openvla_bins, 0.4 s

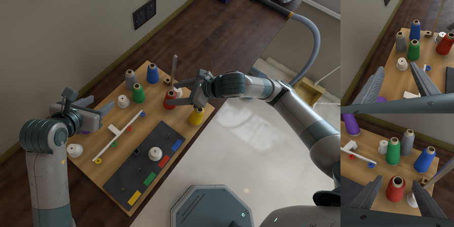R 12 -80 768, -70 3 71, 36 -84 39, 74. L -239 -39 652, 13 -34 93, 97 25 -4, 64. Base. Camera 791, 6 -40 -91

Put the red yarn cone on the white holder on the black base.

117 132 149 128 128 128 147 128 128 128 128 128 128 127 128 128 128
